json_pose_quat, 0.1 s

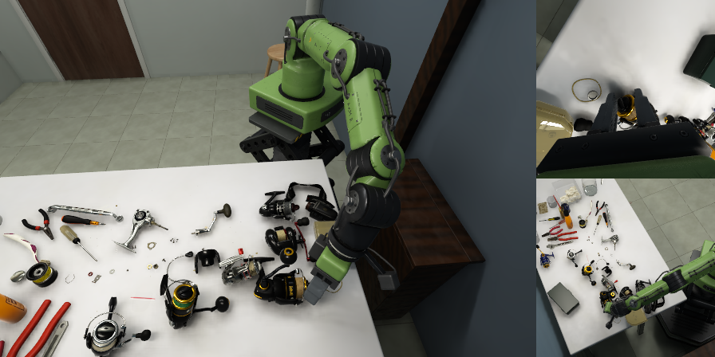R 402 -469 38, -7 -39 -92, 12 -91 38, 31. Camera 461 -681 587, -44 51 -74, 76 65 0
{"arm": {"position": [0.402, -0.469, 0.038], "rotation": [0.199, 0.977, 0.053, -0.048], "gripper": 0.031}}

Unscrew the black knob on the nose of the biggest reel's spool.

{"arm": {"rotation": [0.203, 0.977, 0.053, -0.049], "gripper": 0.010}}
